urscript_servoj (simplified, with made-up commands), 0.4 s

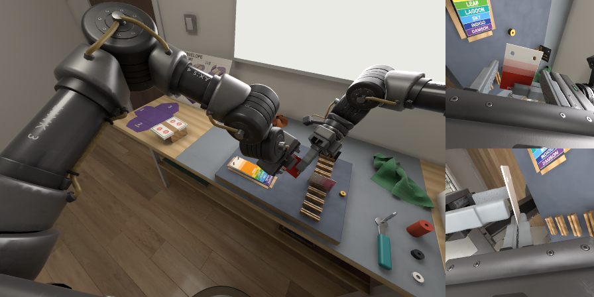R joints 107 30 -114 84 -65 61 -75, 494 -171 958, -51 51 -69, 49 -49 -72, 1. L joints 113 -2 -108 109 -47 -25 65, 510 -131 964, 49 -49 -72, 51 -51 70, 71. Torso joints 650. Base. Camera 132 12 1351, 71 11 -69, 15 -99 0
right: servoj([1.8595, 0.5317, -1.9836, 1.4650, -1.1373, 1.0633, -1.3083])
right: rq_move(253)
left: servoj([1.9682, -0.0379, -1.8865, 1.9108, -0.8203, -0.4406, 1.1352])
left: rq_move(90)
set_torso([0.650])
set_base([0.000, 0.000, 0.0000])

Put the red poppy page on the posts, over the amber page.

right: servoj([1.8610, 0.5313, -1.9842, 1.4669, -1.1377, 1.0631, -1.3096])
right: rq_move(255)
left: servoj([1.9564, -0.0445, -1.8913, 1.8933, -0.8136, -0.4425, 1.1217])
left: rq_move(131)
set_base([0.000, 0.000, -0.0002])
